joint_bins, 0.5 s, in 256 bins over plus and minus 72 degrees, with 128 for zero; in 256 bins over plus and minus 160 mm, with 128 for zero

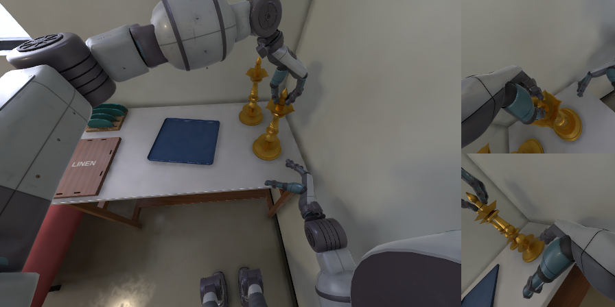R joints -22 8 8 140 4 -27 88, 438 -248 90, 74 57 -35, 58 -81 -8, 119, tips 21 -14 152, 30 130 154, 6 130 155. L joints 108 11 -84 89 101 -62 -24, 627 -260 306, 0 1 -100, 14 99 1, 19, tips 22 -38 153, 34 -77 155, 8 -77 155. Torso joints 495. Camera 177 -9 650, 56 -8 -82, -13 -99 0

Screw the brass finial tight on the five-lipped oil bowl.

128 128 128 128 128 128 128 255 128 128 128 128 128 128 128 128 128 135 133 120 145 94 138 198 61 128 134 128 128 122 128 128 122 128 128
